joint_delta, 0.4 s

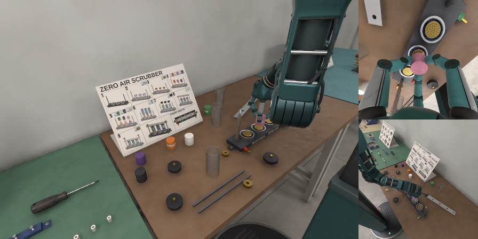R joints 58 -8 109 33 -79 123, 281 -214 887, 0 0 -100, -100 3 0, 33, tips 0 -22 152, 22 12 152, -23 13 152. Torso joints 811. Base. Camera -113 436 1336, 72 -45 -53, -57 -82 -8

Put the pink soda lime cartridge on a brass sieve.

R500499495501506496485t500509496i489494495m512493495 B500500500
